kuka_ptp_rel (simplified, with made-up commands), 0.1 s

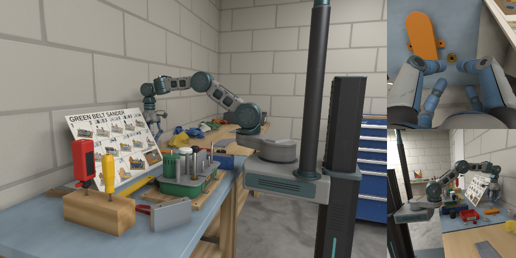R joints 26 -34 49 56 0 75 -37, 710 2 91, 0 0 -100, 70 71 0, 60, tips 0 -25 158, 26 0 158, 0 54 158, -26 0 158. Torso joints 574. Base. Camera -93 1059 370, 45 -88 -17, -89 -46 1

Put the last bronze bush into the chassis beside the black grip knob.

PTP_REL {A1 0.37, A2 -0.48, A3 0.49, A4 0.96, A5 0.00, A6 -1.44, A7 0.10}
GRIP(50.1)
SET_middle({middle_x 0.0, middle_y -3.4, middle_z 0.0})
